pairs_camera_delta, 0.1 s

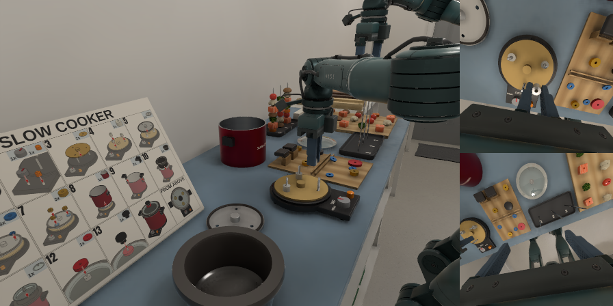R 409 -258 864, 4 92 38, 70 -30 65, 110. L 207 15 716, 5 93 38, 58 -33 75, 17. Base. Camera 399, -4 -92 -38

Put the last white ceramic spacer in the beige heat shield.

R: position x=+0 y=+0 z=+0 | L: position x=+3 y=+10 z=-27 rotation rx=+0.0 ry=-0.3 rz=-0.1 grip=-17 | base forward=+0 left=+0 turn_left=+0.0
